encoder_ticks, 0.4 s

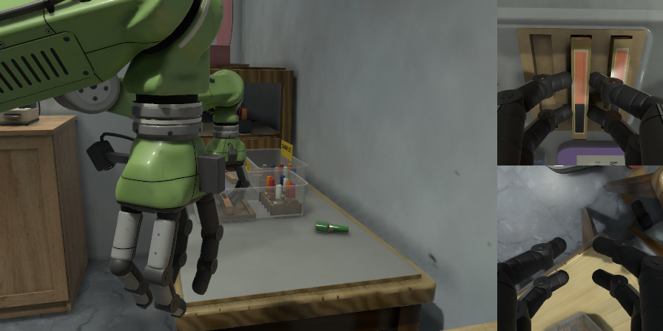R joints -24 -39 84 63 128 137 72, 389 -58 134, -1 0 -100, 17 99 0, 24, tips 18 -20 147, 18 20 147, -18 20 146, -18 -20 146. L joints 53 -36 76 53 37 -114 9, 287 477 44, 0 1 -100, -90 -43 0, 13, tips 19 14 146, 18 -15 146, -18 -14 146, -18 14 146. Torso joints 701. Base. Camera 533 -370 337, -21 95 -23, 97 22 1
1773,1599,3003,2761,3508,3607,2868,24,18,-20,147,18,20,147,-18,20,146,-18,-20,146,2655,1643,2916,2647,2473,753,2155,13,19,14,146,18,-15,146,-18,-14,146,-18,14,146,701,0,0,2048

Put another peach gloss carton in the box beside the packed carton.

1773,1599,3003,2761,3508,3607,2868,24,18,-20,147,18,20,147,-18,20,146,-18,-20,146,2655,1647,2906,2645,2466,765,2148,0,19,10,144,18,-8,143,-18,-7,143,-18,7,143,701,0,0,2048
